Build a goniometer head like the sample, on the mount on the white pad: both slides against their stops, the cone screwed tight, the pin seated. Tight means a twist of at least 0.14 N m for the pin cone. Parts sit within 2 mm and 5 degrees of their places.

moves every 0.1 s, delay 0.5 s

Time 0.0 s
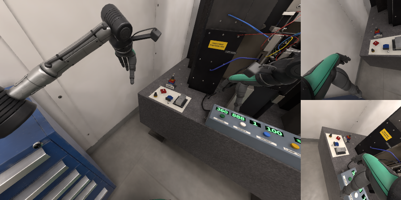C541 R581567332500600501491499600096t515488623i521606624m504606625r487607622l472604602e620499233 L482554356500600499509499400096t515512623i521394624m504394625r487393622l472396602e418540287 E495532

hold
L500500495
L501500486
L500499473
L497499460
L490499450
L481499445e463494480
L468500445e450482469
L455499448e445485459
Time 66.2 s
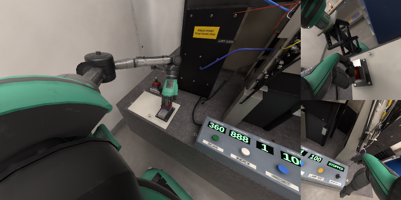C547 R633565235500600501570499571096t515488623i521606624m504606625r487607622l472604602e582497142 L511611348500600500529500596023t512471624i524435625m506432625r490457556l478458551e449543338 E545541

Lt502508500i500492500m500493499r500503503l500500503
Li499494500r500502506l500501503
Lt502503500m500499500r500501504l501502506
L500498500m500502500r500500503
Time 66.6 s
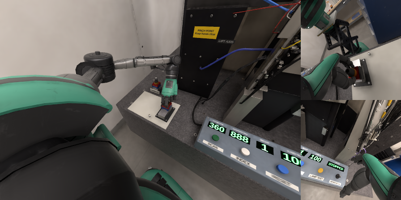C547 R633565235500600501570499571096t515488623i521606624m504606625r487607622l472604602e582497142 L511611348501600500530500596028t512473624i525432625m506429626r490457556l478458551e449543338 E545541

L500490500t501500501r500500502l500500503
L499481499t501497501i500503500r500500505l500500503
L493477497500495500500t501496500i500505500m501504500r500500504
L485481494500488500500t500495500
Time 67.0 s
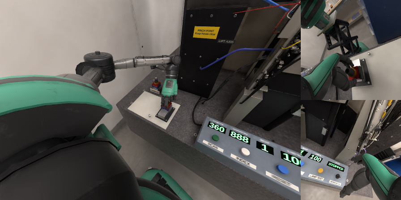C547 R633565235500600501570499571096t515488623i521606624m504606625r487607622l472604602e582497142 L511611348501600500530500595042t514481624i524425625m506422625r490460560l478459554e449543338 E545541

L473499491500478500500t500495500i500505500m500504500e460492491
L464518487500472500500i500504500m500504500
L459529486499468500500t500497500m500504500
L459530485499468500500t500500499i500501500m500499500
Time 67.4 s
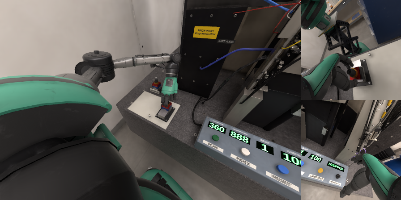C547 R633565235500600501570499571096t515488623i521606624m504606625r487607622l472604602e582497142 L511606348501600500530500596040t515480625i524426625m506425625r490460565l478460559e446541338 E545541

L465526488500472500500t501492498i500504499m500503499r500500499l500500499
L472521490500478499500t500499500i500501500m500502500r499500500l501500500
L480514493500484499500t500495499i500503499r500500499l500500499
L486510495500490500500t501487496i499507498m500507498r500499498l500500498
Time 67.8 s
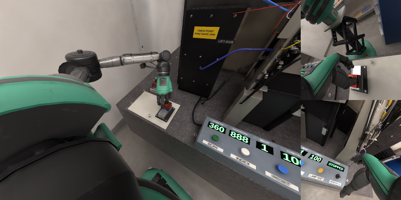C547 R633565235500600501570499571096t515488623i521606624m504606625r487607622l472604602e582497142 L500608344500600501499499600029t515475624i524432625m506430625r490460566l478461560e429539332 E545541

L493505498500495500500t500502501i500498501m500500501r500500501l500501500
Lm500499501r500500501l501500501
hold
Li500498500
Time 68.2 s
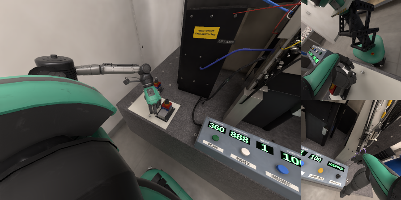C547 R633565235500600501570499571096t515488623i521606624m504606625r487607622l472604602e582497142 L487618339500600500463500593022t515471624i524435625m506433625r490460566l479461560e415537324 E545541

hold
L500504499
L500512499
L500518500
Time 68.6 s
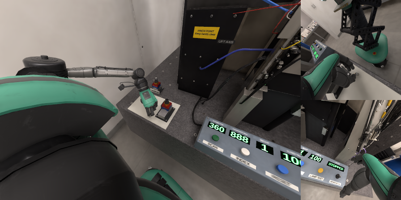C547 R633565235500600501570499571096t515488623i521606624m504606625r487607622l472604602e582497142 L484620339500600500457500590022t515471624i524434626m507434625r490460566l479461559e413536323 E545541

L501520500
L500516500t500494500i500505500m500505500
L500509499
L499503500t500494500i500505500m500506500
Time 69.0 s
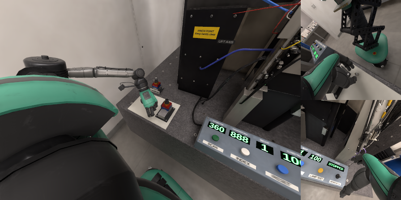C547 R633565235500600501570499571096t515488623i521606624m504606625r487607622l472604602e582497142 L484622338500600500457500590025t515473625i523433625m507433625r490460566l479461560e414536323 E545541

L500500500t500495500i500505500m500506500
Lt500495500i500505500m500506500
Lt500495500i500505500m500506500
Lt500495500i500506500m500506500
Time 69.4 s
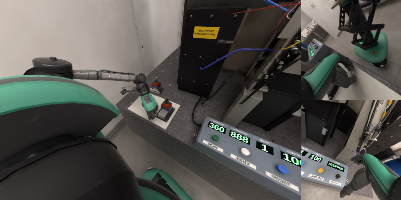C547 R633565235500600501570499571096t515488623i521606624m504606625r487607622l472604602e582497142 L484628338500600500457500590018t515469625i523436626m507436626r490460566l479461560e416538325 E545541

Lt499500500i500506500m500501500
Lt500496498i500502499m500502498
Lt500490496i499502498m499504497r500500499l500500498
Lt502486495i499502498m499506497r500500497
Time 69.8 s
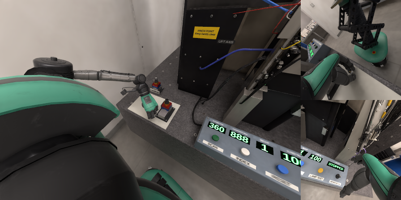C547 R633565235500600501570499571096t515488623i521606624m504606625r487607622l472604602e582497142 L484628338500600500457500590007t516464625i524442626m507443626r490460566l479461560e416538325 E545541

L500499500t501490497m499505498l500500497
L502491500t501492498r500500497
L505481501i499505498r500500497l501500497
L515470505
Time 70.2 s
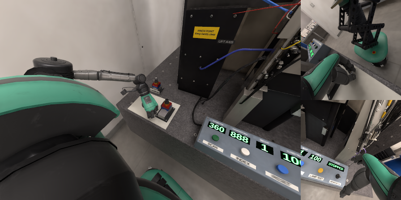C547 R633565235500600501570499571096t515488623i521606624m504606625r487607622l472604602e582497142 L484628338500600500457500590005t515464625i524444626m507444625r490460566l479461559e416538325 E545541

L526463508499500501500r500500497l501499498
L537457511t501491497r500500497l500500498
L541455513500500502500
L541457513t500492498m500503499r500499498l500500498e527499516
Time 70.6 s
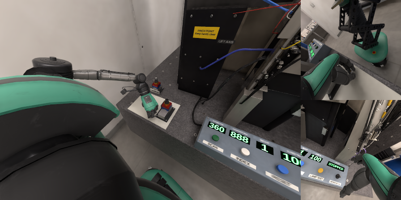C547 R633565235500600501570499571096t515488623i521606624m504606625r487607622l472604602e582497142 L485625339500600500457500590003t515462624i524443625m506445625r490460562l479461556e415538324 E545541

L538464511e529497516
L530480509500499501500
L522495507r500499499l500499499
L511501504
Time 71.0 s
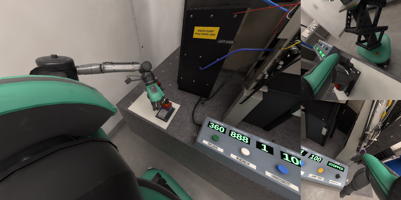C547 R633565235500600501570499571096t515488623i521606624m504606625r487607622l472604602e582497142 L498609343499600500457500591003t516462624i524443625m506445625r490460559l479460554e421538329 E545541

hold
L500500500t501492497r499499499l500499499
hold
hold
